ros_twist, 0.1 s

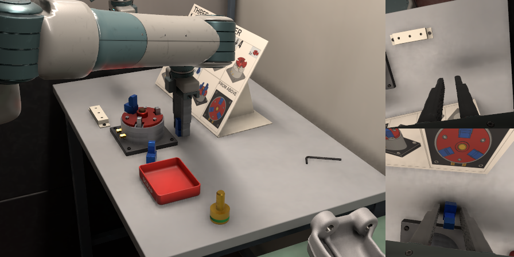R 630 106 21, 0 0 -100, -21 -98 0, 42. L 621 405 146, 0 0 -100, 24 97 0, 22. Base. Camera -137 -960 735, 53 70 -48, 80 -60 1

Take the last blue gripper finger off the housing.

right_twist: {linear: {x: -0.019, y: 0.020, z: 0.141}, angular: {x: -0.01, y: 0.01, z: -0.17}}
right_gripper: {position: 0.042}
left_twist: {linear: {x: 0.000, y: 0.000, z: 0.000}, angular: {x: 0.00, y: 0.00, z: 0.00}}
left_gripper: {position: 0.022}
cmd_vel: {linear: {x: 0.000, y: 0.000}, angular: {z: 0.00}}
